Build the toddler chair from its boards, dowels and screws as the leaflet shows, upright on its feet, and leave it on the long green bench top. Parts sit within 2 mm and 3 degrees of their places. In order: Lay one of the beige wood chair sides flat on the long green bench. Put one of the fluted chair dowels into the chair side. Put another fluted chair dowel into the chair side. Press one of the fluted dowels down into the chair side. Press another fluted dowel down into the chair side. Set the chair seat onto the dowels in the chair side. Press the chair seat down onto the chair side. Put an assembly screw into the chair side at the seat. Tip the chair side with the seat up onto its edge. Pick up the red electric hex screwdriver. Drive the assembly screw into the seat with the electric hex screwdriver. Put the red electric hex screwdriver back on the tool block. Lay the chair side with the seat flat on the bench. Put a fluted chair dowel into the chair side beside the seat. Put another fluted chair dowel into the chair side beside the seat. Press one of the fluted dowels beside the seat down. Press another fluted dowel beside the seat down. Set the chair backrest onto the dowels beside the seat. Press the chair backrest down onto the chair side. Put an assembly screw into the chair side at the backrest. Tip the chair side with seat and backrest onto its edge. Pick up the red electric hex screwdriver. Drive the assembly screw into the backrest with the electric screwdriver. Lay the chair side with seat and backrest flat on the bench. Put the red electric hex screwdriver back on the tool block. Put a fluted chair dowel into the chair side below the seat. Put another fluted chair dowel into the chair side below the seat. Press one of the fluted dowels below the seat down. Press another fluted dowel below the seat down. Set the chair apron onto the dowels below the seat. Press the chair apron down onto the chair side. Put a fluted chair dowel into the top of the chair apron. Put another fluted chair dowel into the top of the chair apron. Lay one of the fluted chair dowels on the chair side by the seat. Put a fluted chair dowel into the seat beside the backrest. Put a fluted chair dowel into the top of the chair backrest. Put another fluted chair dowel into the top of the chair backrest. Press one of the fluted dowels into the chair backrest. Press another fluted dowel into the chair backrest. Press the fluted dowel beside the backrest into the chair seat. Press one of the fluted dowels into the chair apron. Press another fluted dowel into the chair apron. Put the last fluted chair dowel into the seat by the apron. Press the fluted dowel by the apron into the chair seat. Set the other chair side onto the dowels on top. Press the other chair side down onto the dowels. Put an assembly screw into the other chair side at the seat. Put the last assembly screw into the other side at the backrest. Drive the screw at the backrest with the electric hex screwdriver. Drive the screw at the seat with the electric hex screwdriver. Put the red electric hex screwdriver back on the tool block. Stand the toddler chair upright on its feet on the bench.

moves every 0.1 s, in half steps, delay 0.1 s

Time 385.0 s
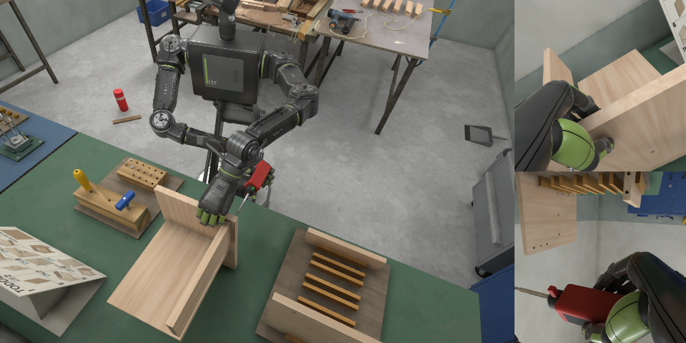C551 R509687390500436423579548460037t515518625i521570625m504570625r488570622l472569609e421689457 L475676351480598501540507591011t516466623i520440625m505440625r488440621l473440609e544637430

hold
hold
R501498503
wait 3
R499498497
R498496495e498510506
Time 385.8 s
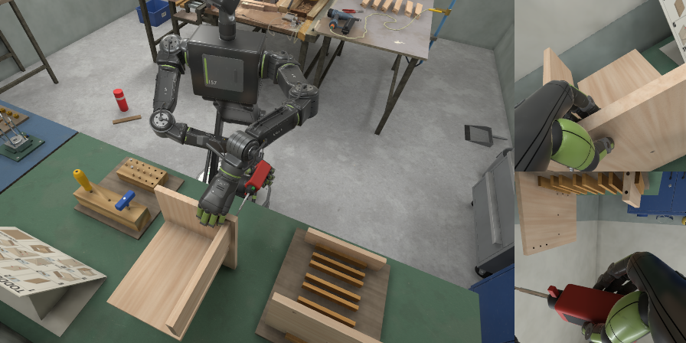C551 R509687391500436423579548460037t515518625i521570625m504570625r488570622l472569609e421690457 L475676351480598501540507591011t516466623i520440625m505440625r488440621l473440609e544637430

R499496493e499516508
R497498492e499514508
R496496494e500512506
R497496497e497512507
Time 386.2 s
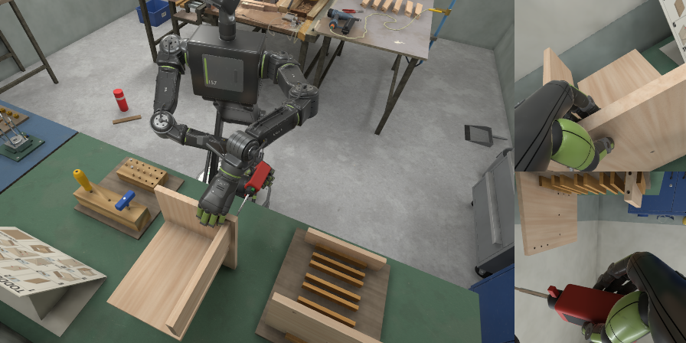C551 R509687389500436423579548461037t515518625i521570625m504570625r488570622l472569609e421692458 L475676351480598501540507591011t516466623i520440625m505440625r488440621l473440609e544637430

R498496495e500512506
R498498495e501512507
R496498494t499519497
R496496494
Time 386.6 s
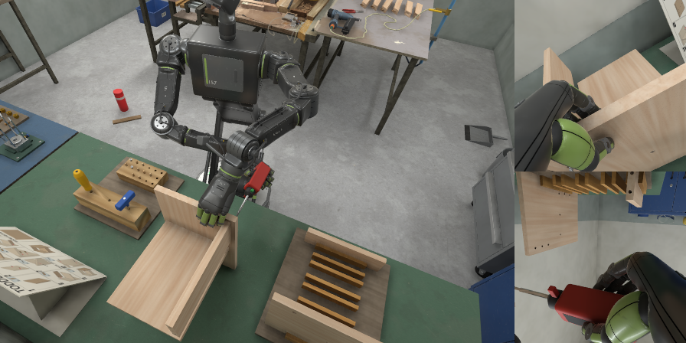C551 R508687389501436423579548461037t515518625i521570625m504570625r488570622l472569609e421695460 L475676351480598501540507591011t516466623i520440625m505440625r488440621l473440609e544637430

hold
hold
R497498497
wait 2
R499498502
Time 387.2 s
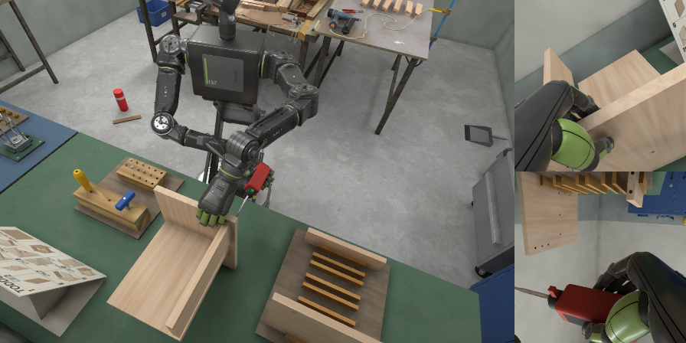C551 R508687388501436423579548461037t515518625i521570625m504570625r487570622l472569609e421695460 L475676351480598501540507591011t516466623i520440625m505440625r488439622l473439610e544637430

R501496507
R504496512
R506498513
R505498509
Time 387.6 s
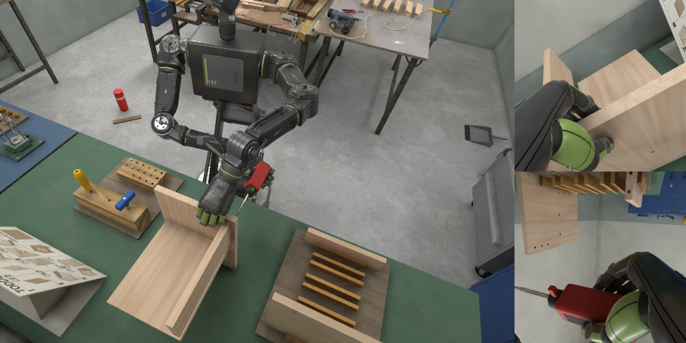C551 R509687390500436423579548461037t515518625i521570626m504570625r487570622l472569609e421696460 L475676351480598501540507591011t516466623i520440625m505440625r488440622l473440610e544637430

hold
hold
hold
R497498501
hold
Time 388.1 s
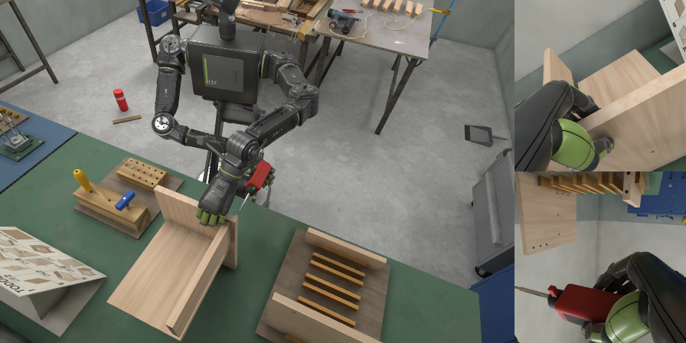C551 R509687391501436423579548461037t515518625i521570626m504570625r487570622l472569609e421696461 L475676351480598501540507591011t516466623i520440625m505440625r488440622l473440610e544637430

R497498501
R496498500
hold
hold
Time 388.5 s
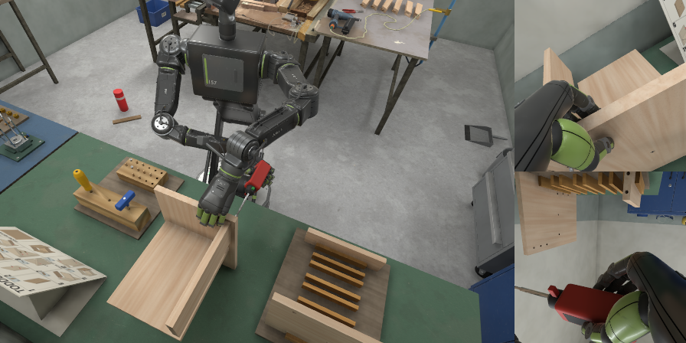C551 R509687391501436423579548461037t515518625i521570626m504570625r487570622l472569609e421696461 L475676351480598501540507591011t516466623i520440625m505440625r488440622l473440610e544637430

hold
R496498499
R495498496
R495498496
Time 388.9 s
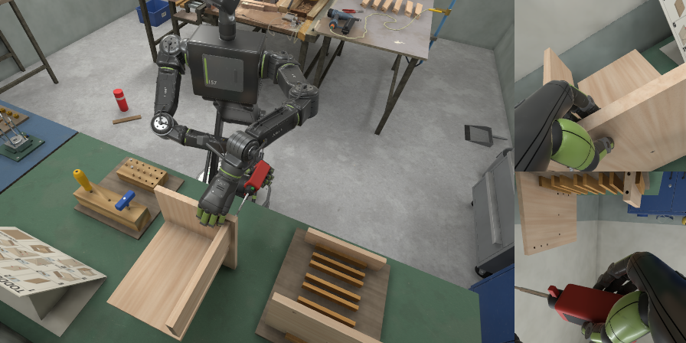C551 R508687391501436423579548461037t515518625i521570626m504570625r487570622l472569609e420696461 L475676351480598501540507591011t516466623i520440625m505440625r488440622l473440610e544637430

R496496494
R496498494
R498498495t500518496r500497499
R497498497
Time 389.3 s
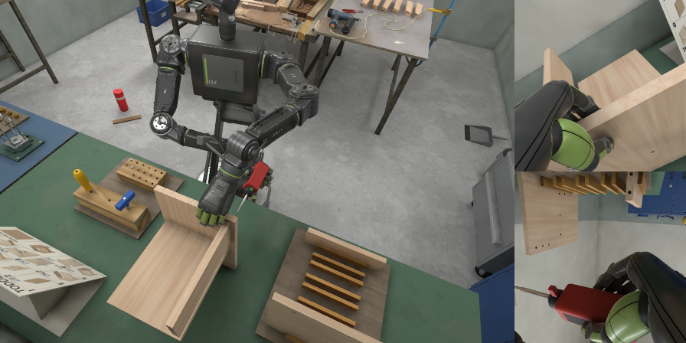C551 R507687389501436423579548461037t515518625i521570626m504570625r487570622l472568609e420696461 L475676351480598501540507591011t516466623i520440625m505440625r488439622l473439610e544637430

hold
R499496497
R499496497
R499496497
R500498496
